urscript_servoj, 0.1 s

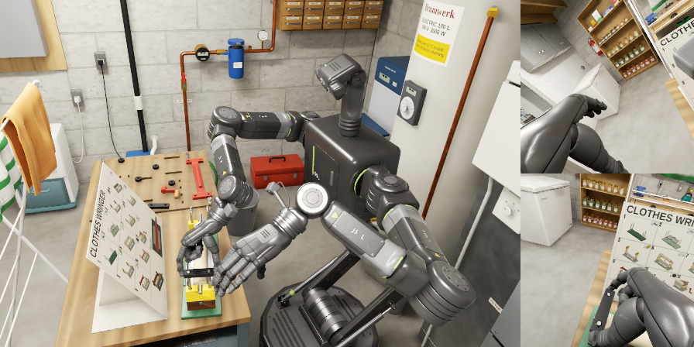R joints 108 -1 -102 83 61 -66 119, 548 167 151, 11 43 -90, 97 -26 -1, 49, tips 16 3 124, 14 89 125, 7 45 62, -10 43 56, -22 41 51. L joints 93 72 -62 124 54 -83 59, 496 331 272, 34 7 -94, -92 -18 -34, 96, tips 15 12 123, 21 -106 124, 4 -106 125, -13 -107 122, -28 -104 102. Torso joints 243. Base. Camera 682 844 881, -34 -77 -54, -92 38 3
servoj([1.8824, -0.0197, -1.7794, 1.4407, 1.0585, -1.1465, 2.0743]) # right
rq_move(125) # right
set_thumb([0.016, 0.003, 0.124]) # right
set_index([0.014, 0.089, 0.125]) # right
set_middle([0.007, 0.045, 0.062]) # right
set_ring([-0.010, 0.043, 0.056]) # right
set_little([-0.022, 0.041, 0.051]) # right
servoj([1.6234, 1.2550, -1.0858, 2.1703, 0.9416, -1.4564, 1.0298]) # left
rq_move(0) # left
set_thumb([0.015, 0.012, 0.123]) # left
set_index([0.021, -0.106, 0.124]) # left
set_middle([0.004, -0.106, 0.125]) # left
set_ring([-0.013, -0.107, 0.122]) # left
set_little([-0.028, -0.104, 0.102]) # left
set_torso([0.243])
set_base([0.000, 0.000, 0.0000])

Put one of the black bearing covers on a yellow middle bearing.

servoj([1.8157, -0.0218, -1.7854, 1.4402, 0.9859, -1.1425, 2.0962]) # right
rq_move(166) # right
set_thumb([0.016, 0.019, 0.125]) # right
set_index([0.015, 0.073, 0.125]) # right
set_middle([0.007, 0.045, 0.063]) # right
set_little([-0.021, 0.041, 0.052]) # right
set_base([0.000, 0.000, 0.0002])
